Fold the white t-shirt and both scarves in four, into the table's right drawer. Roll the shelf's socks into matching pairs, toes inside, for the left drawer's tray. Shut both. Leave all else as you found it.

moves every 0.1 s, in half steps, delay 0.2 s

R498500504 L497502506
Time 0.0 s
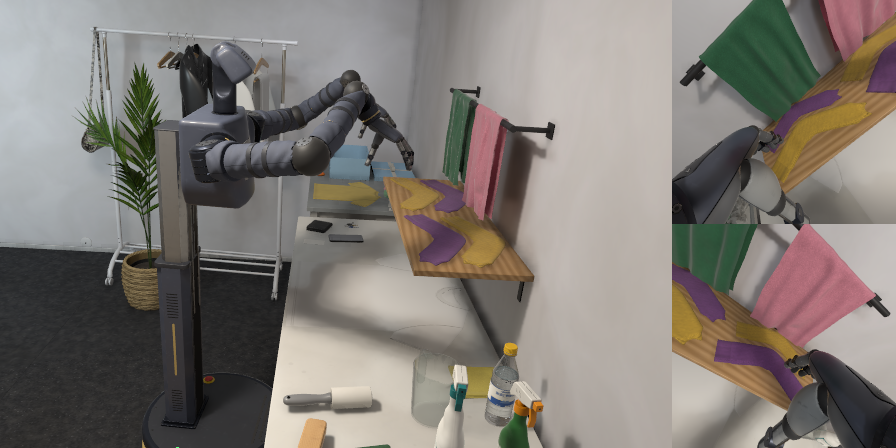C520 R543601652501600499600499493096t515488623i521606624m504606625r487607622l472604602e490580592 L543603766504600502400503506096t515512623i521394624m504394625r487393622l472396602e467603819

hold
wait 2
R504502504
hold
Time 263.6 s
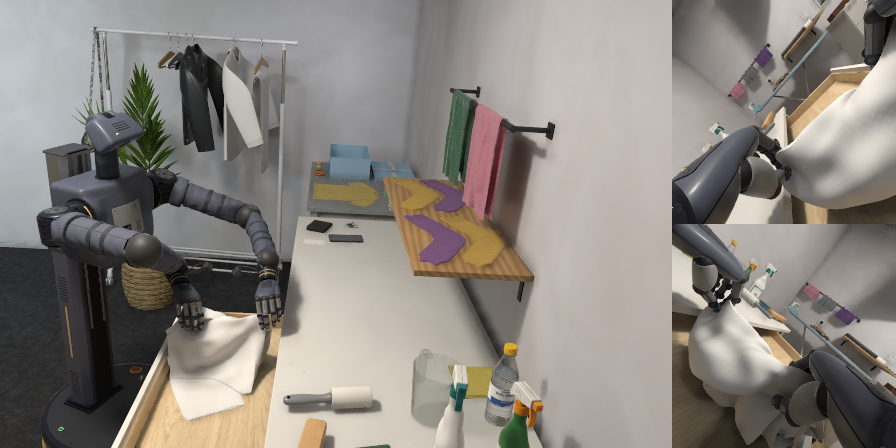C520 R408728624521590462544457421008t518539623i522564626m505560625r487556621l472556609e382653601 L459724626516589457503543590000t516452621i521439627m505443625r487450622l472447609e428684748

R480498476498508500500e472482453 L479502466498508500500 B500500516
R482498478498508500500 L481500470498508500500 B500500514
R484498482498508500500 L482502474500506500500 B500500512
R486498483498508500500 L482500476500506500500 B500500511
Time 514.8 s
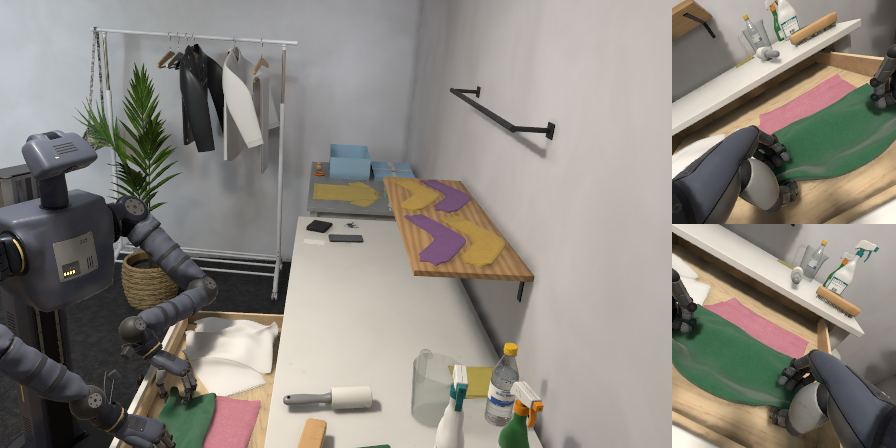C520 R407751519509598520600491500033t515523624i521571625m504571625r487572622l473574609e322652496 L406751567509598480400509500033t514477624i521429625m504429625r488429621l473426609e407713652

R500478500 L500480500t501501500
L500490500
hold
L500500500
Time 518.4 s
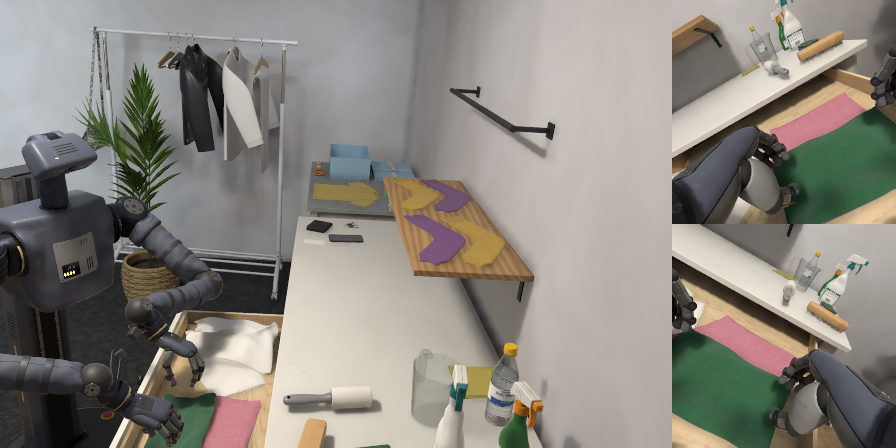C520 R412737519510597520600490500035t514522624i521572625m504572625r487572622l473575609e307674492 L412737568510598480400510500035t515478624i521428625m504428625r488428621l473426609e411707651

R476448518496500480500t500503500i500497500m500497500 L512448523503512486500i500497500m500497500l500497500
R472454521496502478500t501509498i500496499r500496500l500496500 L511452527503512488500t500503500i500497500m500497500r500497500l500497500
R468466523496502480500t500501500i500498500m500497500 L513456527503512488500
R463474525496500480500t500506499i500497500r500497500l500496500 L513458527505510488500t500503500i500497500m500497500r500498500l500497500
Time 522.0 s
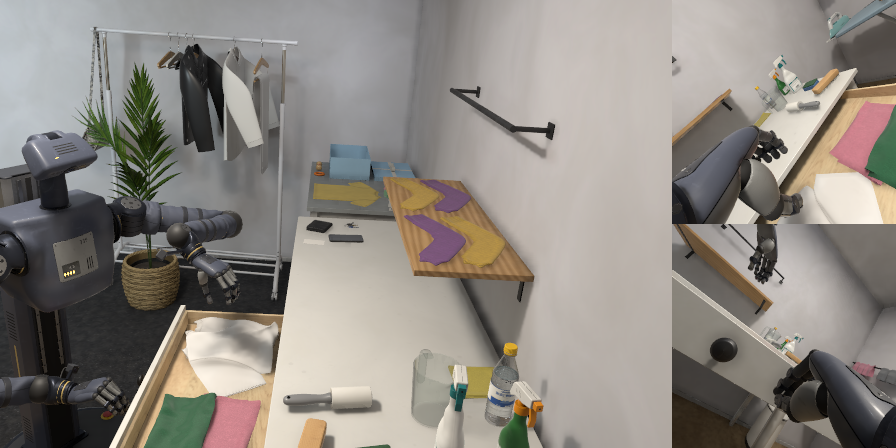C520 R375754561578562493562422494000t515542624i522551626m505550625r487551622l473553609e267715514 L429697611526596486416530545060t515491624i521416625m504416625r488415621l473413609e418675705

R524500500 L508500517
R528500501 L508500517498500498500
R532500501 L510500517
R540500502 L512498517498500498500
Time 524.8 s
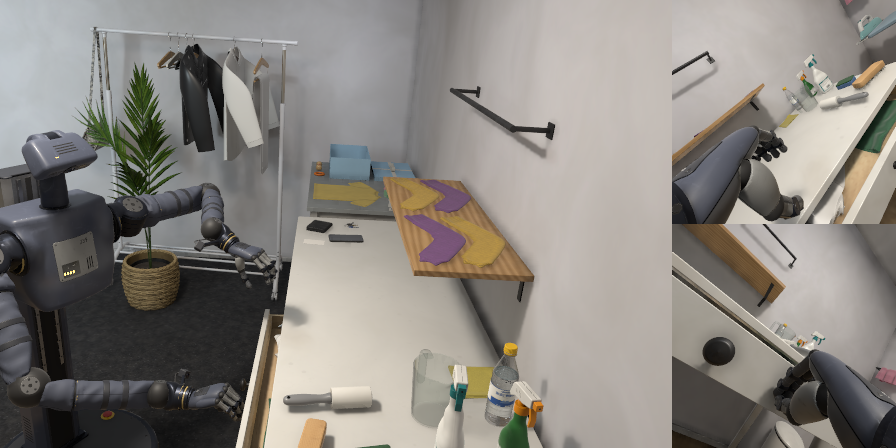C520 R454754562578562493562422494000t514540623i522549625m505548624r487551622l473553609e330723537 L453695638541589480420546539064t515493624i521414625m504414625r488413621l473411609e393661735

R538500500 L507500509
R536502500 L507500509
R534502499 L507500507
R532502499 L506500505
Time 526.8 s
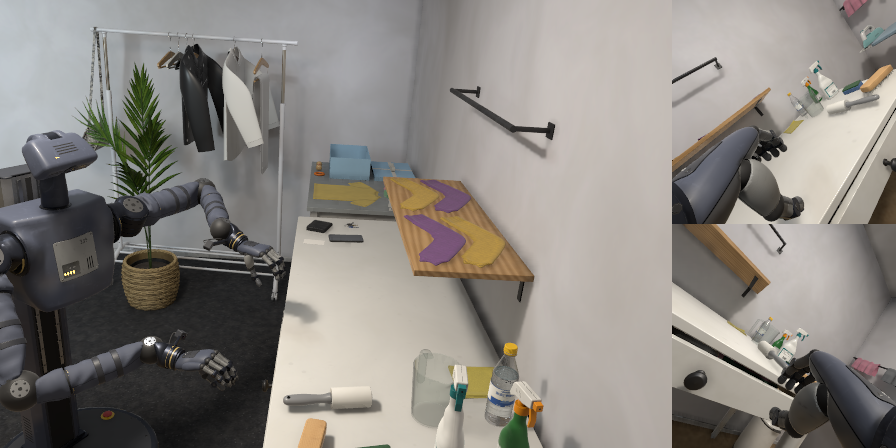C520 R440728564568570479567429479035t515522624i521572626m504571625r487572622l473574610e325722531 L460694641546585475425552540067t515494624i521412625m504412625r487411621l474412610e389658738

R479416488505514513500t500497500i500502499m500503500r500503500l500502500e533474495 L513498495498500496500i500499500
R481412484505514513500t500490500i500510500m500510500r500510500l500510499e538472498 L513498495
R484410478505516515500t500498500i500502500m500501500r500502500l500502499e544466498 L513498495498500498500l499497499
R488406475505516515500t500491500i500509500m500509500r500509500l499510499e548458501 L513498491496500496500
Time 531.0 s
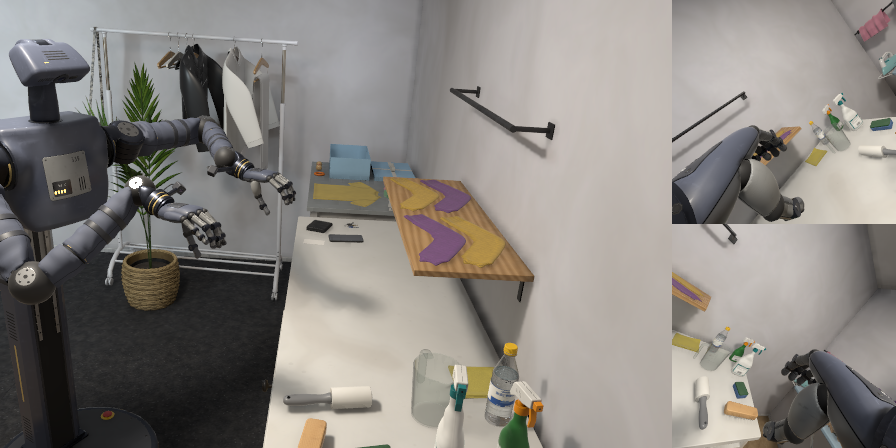C520 R433632556550583473573444461070t515504625i521589626m504589626r487590622l472591609e341647530 L465631639550583473427556539069t515495624i521411625m504411625r487411621l473410609e392599736

Re500496500
hold
R500498500
hold
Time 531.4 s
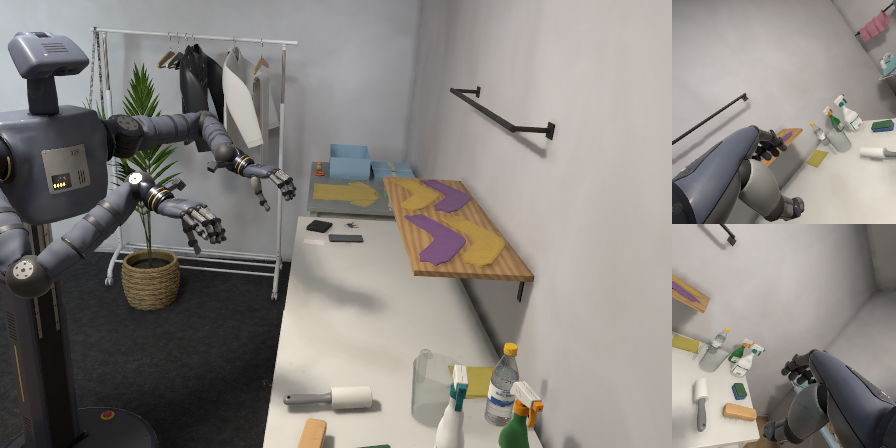C520 R433630556549583473573444461070t515504625i521589626m504589626r487590622l472591609e341645530 L465630639549583473427556540069t515495624i521411625m504411625r487411621l473410609e392597736

hold
B500500502
B500500507
B501500516
B501500525
R502498504 L500500504 B502500534
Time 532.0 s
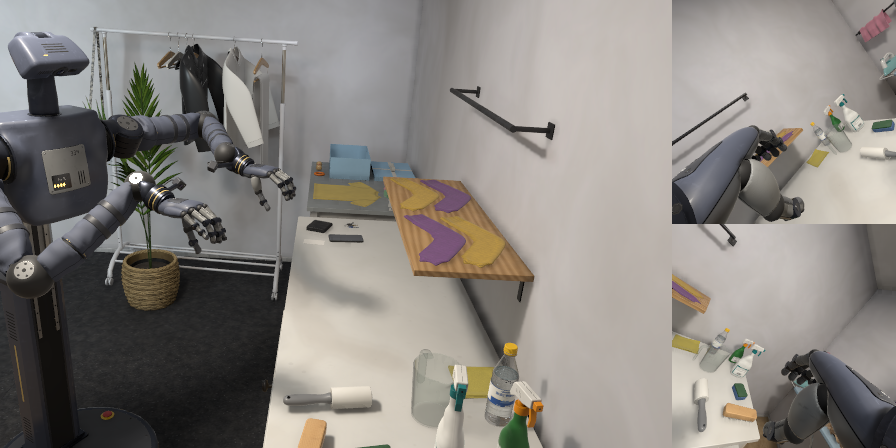C520 R434630558550583474573444462070t515504625i521589626m504589626r487590622l472591609e343645530 L465630640550583474427556539069t515495624i521411625m504411625r487411621l473410609e390597738

B502500542
L500500504 B503500550
R500500502 B503500556
B503500562
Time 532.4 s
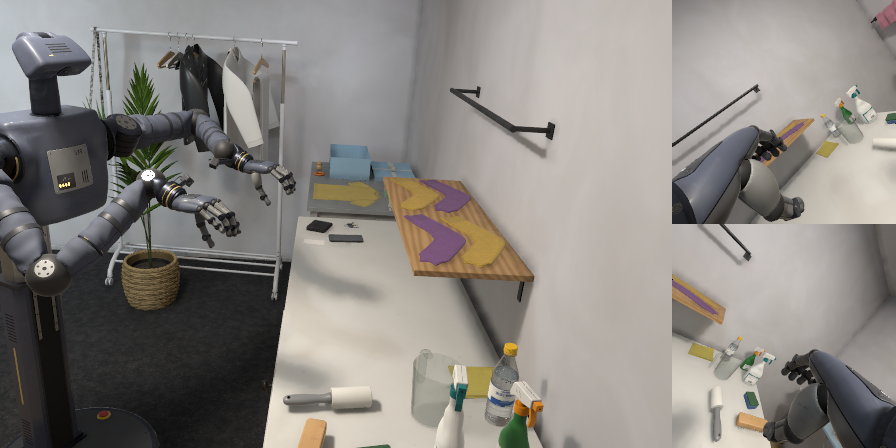C520 R441630572552583479577444470070t515504625i521589626m504589626r487590622l472591609e355645536 L464630658552583479423556531069t515495624i521411625m504411625r487411621l473410609e378597747

L498498502 B504500567
L498498502 B505500572
B505500576
R500500502 L500500500 B505500579
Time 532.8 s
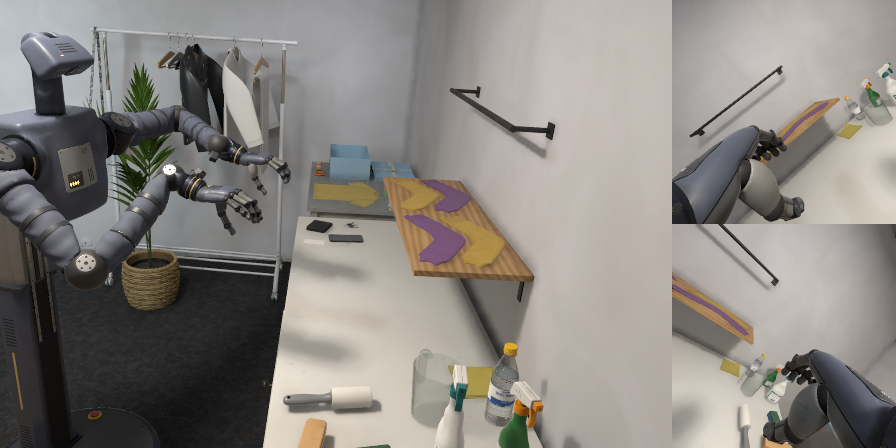C520 R451630599555583490581444485070t515504625i521589626m504589626r487590622l472591609e374645547 L456630687555583489419556516069t515495624i521411625m504411625r487411621l473410609e354597759

B505500581
B505500582
B505500583
B505500583
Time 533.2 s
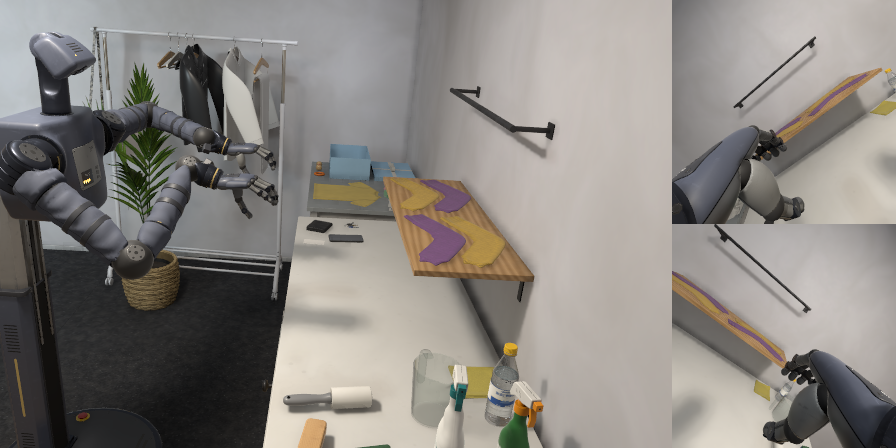C520 R456630635556583503583444505070t515504625i521589626m504589626r487590622l472591609e393645566 L440630722556583503417556496069t515495624i521411625m504411625r487411621l473410609e323597767

L500500500500498500500 B504500582
B504500579
B504500576
B504500572
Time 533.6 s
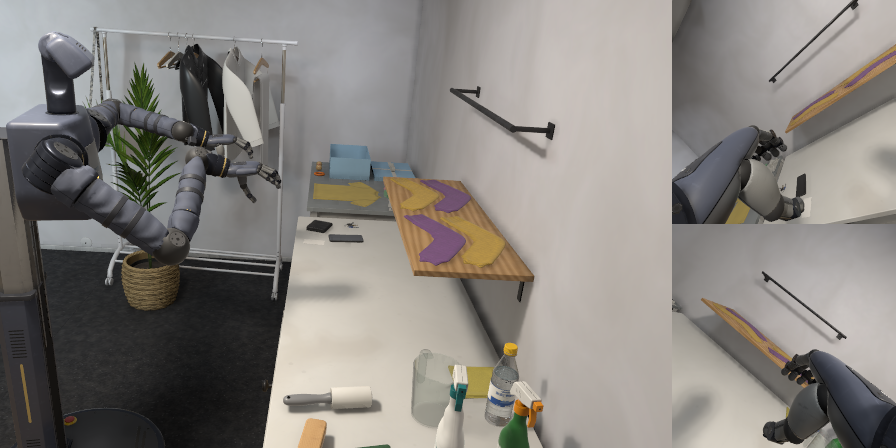C520 R451630671554583517579444525070t515504625i521589626m504589626r487590622l472591609e408645590 L415630752554583517421556475069t515495624i521411625m504411625r487411621l473410609e290597767

B504500567
B504500561
B503501555
B502501548
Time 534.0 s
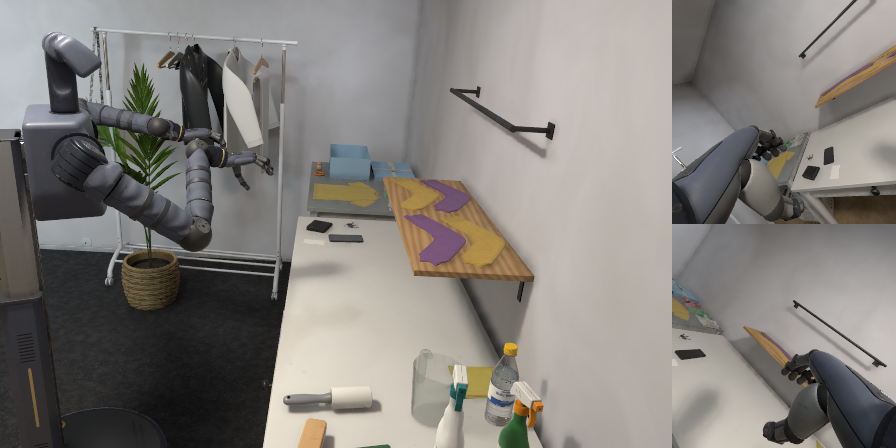C520 R440630701549583528572444541070t515504625i521589626m504589626r487590622l472591609e415645611 L388630772549583528428556459069t515495624i521411625m504411625r487411621l473410609e264597761

R500498496 L500498498 B502501540
B502501533
R502500498 B502501524
L504500498 B501501516
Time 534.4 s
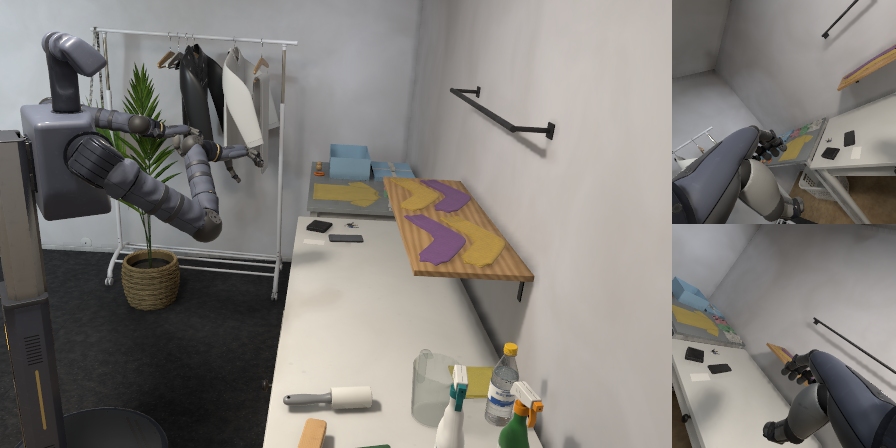C520 R430630718545583534566444550070t515504625i521589626m504589626r487590622l472591609e417645625 L368630782545583534435556449069t515495624i521411625m504411625r487411621l473410609e249597754

R504500496 L506500497500502500500
L502500498 B505501503
B513501501
B523501499
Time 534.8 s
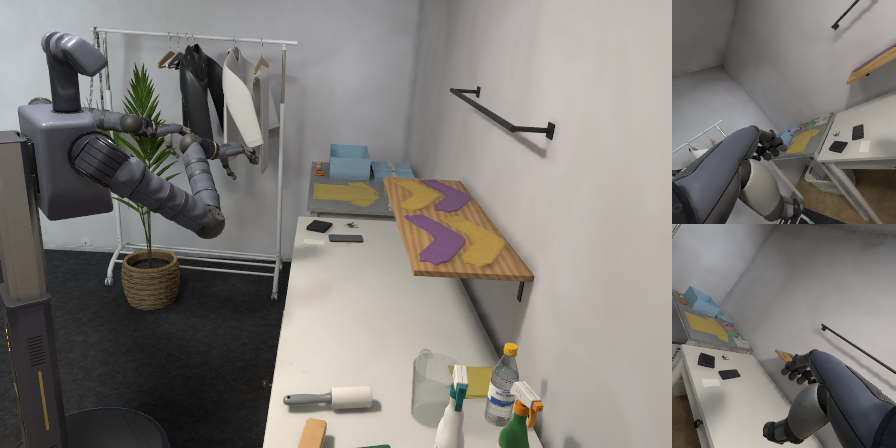C520 R427630722543583536564444553070t515504625i521589626m504589626r487590622l472591609e418645628 L363630783544583536436556448069t515495624i521411625m504411625r487411621l473410609e245597753

L508512517 B531501495
B540500491
B548500490
R523516512 B555500491
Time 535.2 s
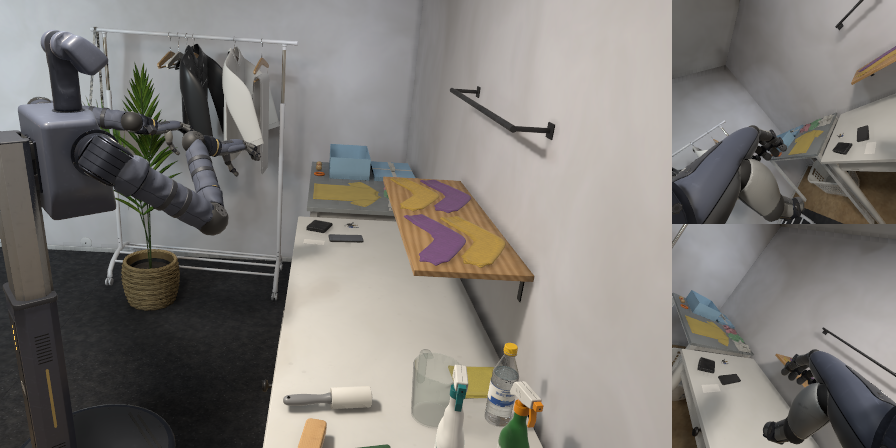C520 R431628729544582537562443554070t515504625i521589626m504589626r487590622l472591609e428645637 L365628789544582537438557447069t515495624i521411625m504411625r487411621l473410609e256599761

B559499493
B563499493
B566499496
B568499498
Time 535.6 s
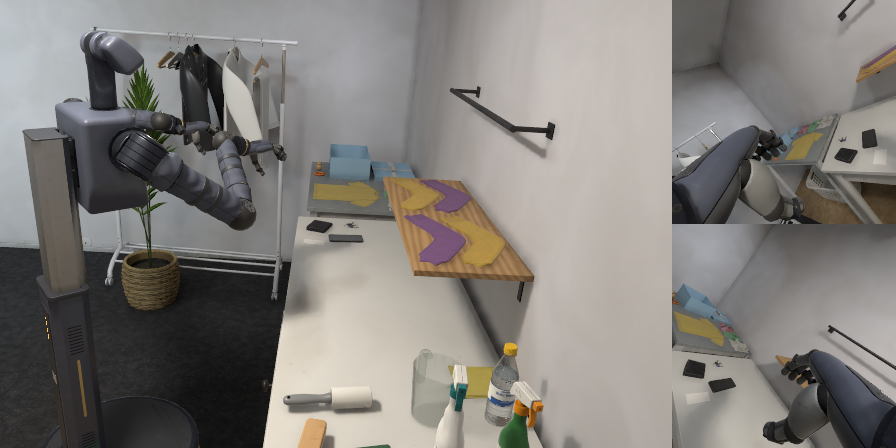C520 R456630744543583536564444553070t515504625i521589626m504589626r487590622l472591609e448645652 L391630804543583536436556448069t515495624i521411625m504411625r487411621l473410609e278599778

B569499498
B568499498
B565499499
B561499500
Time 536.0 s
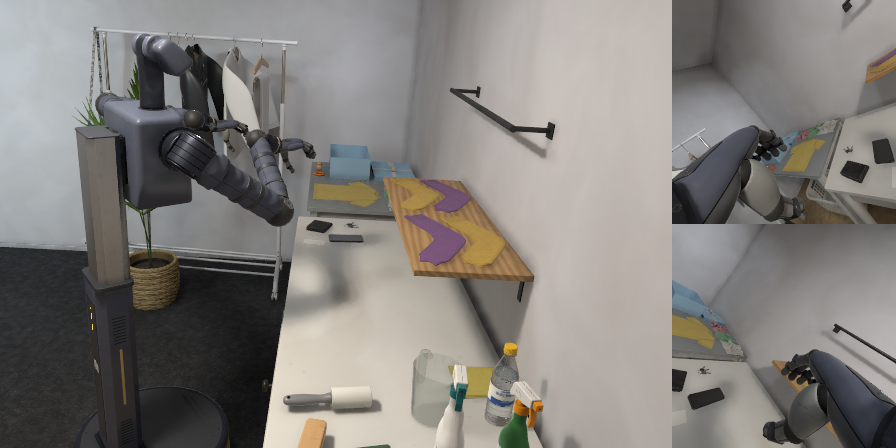C520 R481630761543583536564444552070t515504625i521589626m504589626r487590622l472591609e470644673 L417629822543583536436556448069t515495624i521411625m504411625r487411621l473410609e297596793

B556499501
Lt500501500 B551500505
B543500503
B536499494
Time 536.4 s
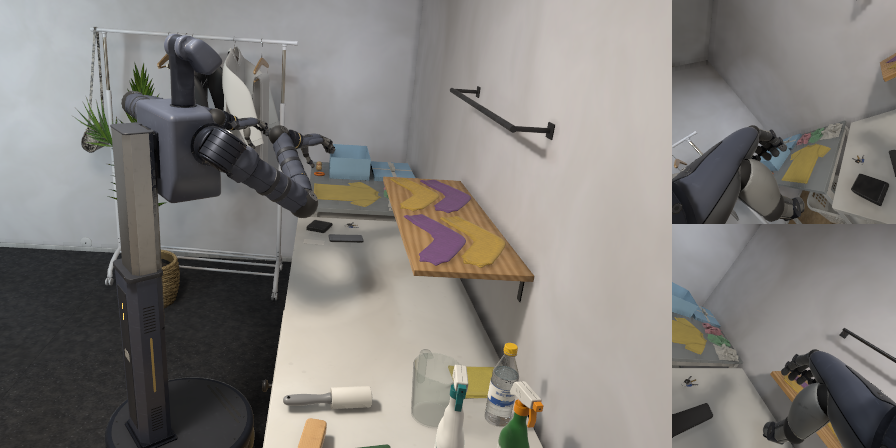C520 R493628779545582536562443553070t515504625i521589626m504589626r487590622l472591609e490645686 L428630840545582535437557447069t515495624i521411625m504411625r487411621l473410609e318598809

B526499495
B515499501
B505499502
B500499494
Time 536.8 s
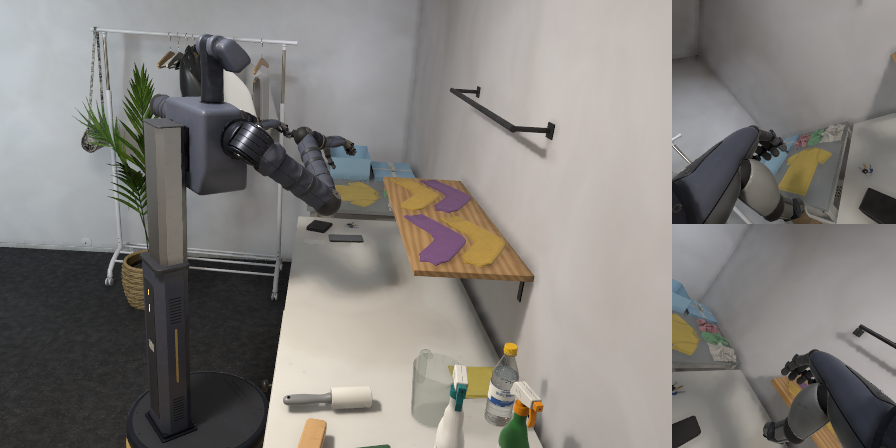C520 R517632786542584535565445552070t515504625i521589626m504589626r487590622l472591609e500646689 L453631848543584534434555448069t515496624i521411625m504411625r487411621l473410609e328596817

B501499480
B504499462
R540512502 L540506502 B507499447
R551526513 L551520513 B510499436
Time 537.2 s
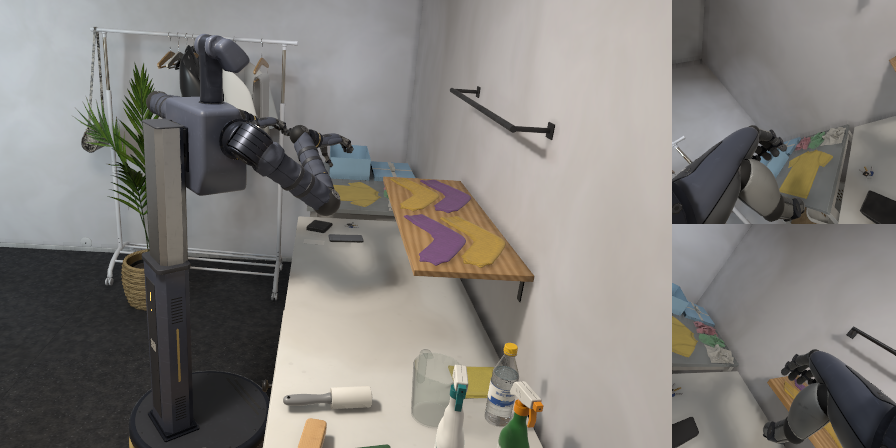C520 R509627780547581534565442550070t515504625i521589626m504589626r487590622l472591609e500646685 L447628844547582534435558451070t515496624i521411625m504411625r487411621l473410609e336596820

L525516516 B512499431
B511499430
B510499431
R487494489 L487492489502500498500 B509499433
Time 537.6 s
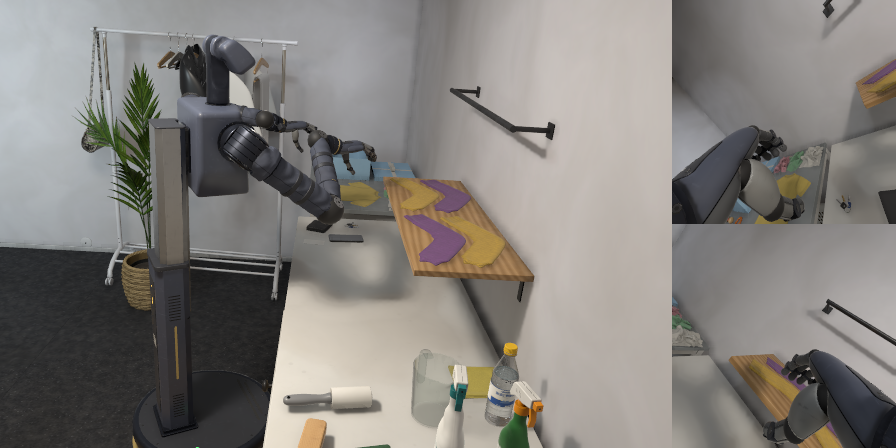C520 R536631759550583524575445536070t515504625i521589626m504589626r487590622l472591609e501646665 L488631834550583524425555464070t515496624i521411625m504411625r487411621l473410609e369598833

B508499440
B507499450
B505499463
L479512548 B503499479
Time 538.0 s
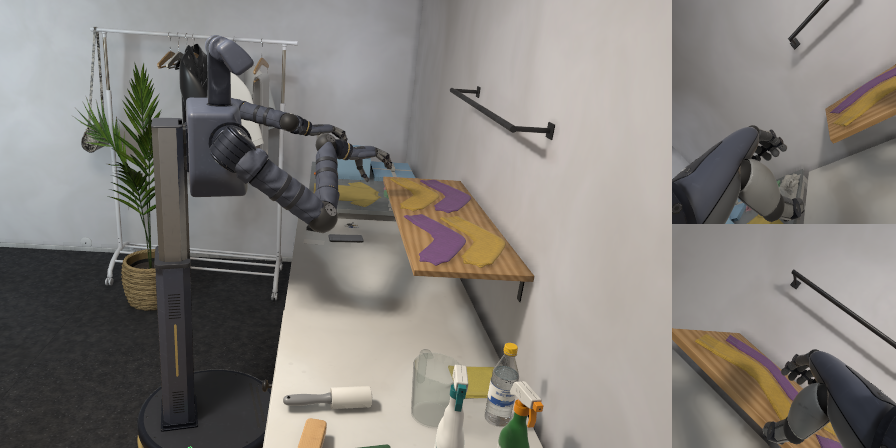C520 R548631728554583515580444520070t515504625i521589626m504589626r487590622l472591609e497645651 L516629810554583515420556480070t515496624i521411625m504411625r487411621l473410609e396596837

R477494548
R489500529 L489508527
R506506499
L512500481
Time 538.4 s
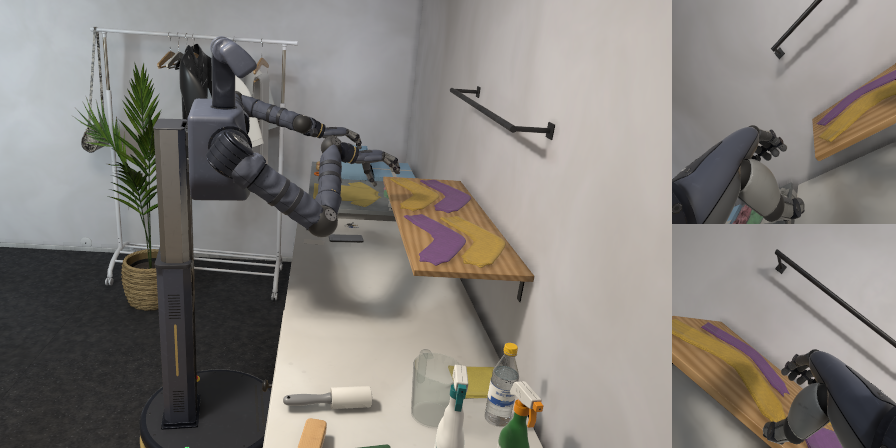C520 R548629727556582511580443518070t515504625i521589626m504589626r487590622l472591609e497644652 L520630811555583511419556483070t515496624i521411625m504411625r487411621l473410609e399595837

hold
hold
hold
hold
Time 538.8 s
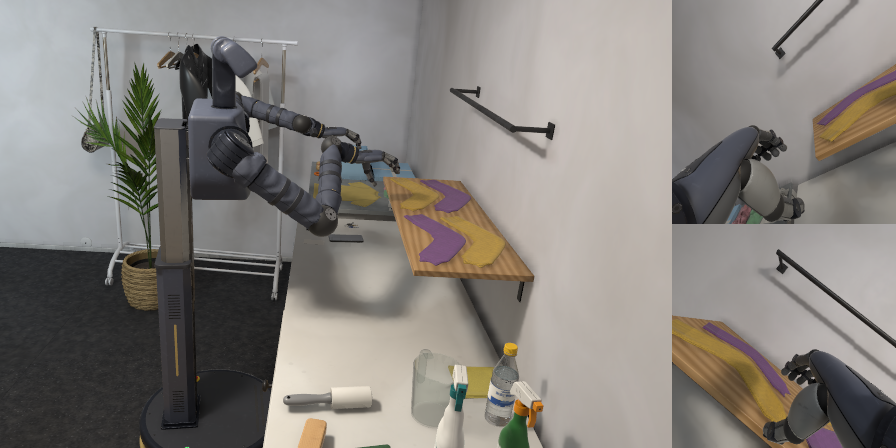C520 R550630723555583512581444516070t515504625i521589626m504589626r487590622l472591609e497644651 L522629807555583512419556484070t515496624i521411625m504411625r487411621l473410609e399595837

hold
hold
R511504493t500503500i500497500m500497500r500497500l501497501 L519504488500504500500t500498500i500501500r500503500l500501500 B500500500
R517506496t500504500m500495500r500495500l501495501 L537508488500508502500t501490500i499505500m500502500r500506500l500504500
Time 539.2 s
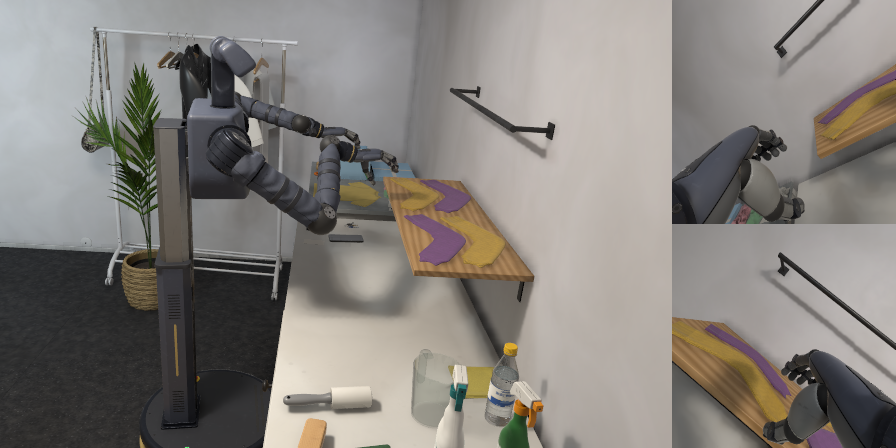C520 R549630726555582511581443517070t515504625i521589626m504589626r487590622l472591609e497644652 L521630810555583511419556484070t515496624i521411625m504411625r487411621l473410609e399595837

R522508502 L547514493500510502500t500496500i500503500m500503500r500503500l500501500
R526512503t500504500i500493500m500495500r500495500l500497500 L551514491500512500500t500494500i500505500m500505500r500505500l499500499
R526512497500500502500t500504500i500497500m500495500r500495500l499497499 L552512487500512500500t500496500i500505500m500505500r500505500l499498499
R525510492t500507500i500493500m500495500r500495500l499497500 L550510481500510502500m500508500l499502499
